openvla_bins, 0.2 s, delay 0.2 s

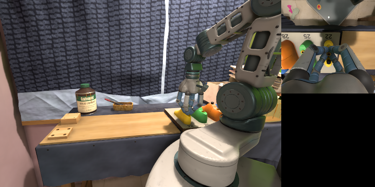R 232 84 625, -1 97 25, -82 -16 56, 6, tips 0 -10 157, 13 0 157, 0 15 156, -12 0 156. Base. Camera 324, 1 -97 -25

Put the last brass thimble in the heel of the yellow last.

128 128 128 128 128 128 40 128 122 128 132 128 128 128 132 128 123 128 128 128 128 128
